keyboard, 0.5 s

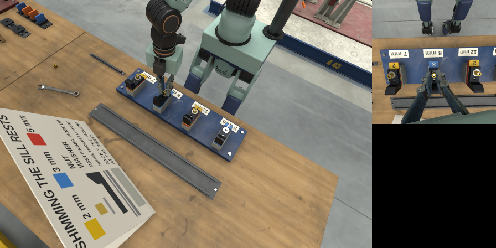R -31 588 448, 0 100 -1, 94 0 -34, 12. Base. Camera 689, 7 88 47, 100 -8 0

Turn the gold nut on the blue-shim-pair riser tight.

> w1 e3 z10
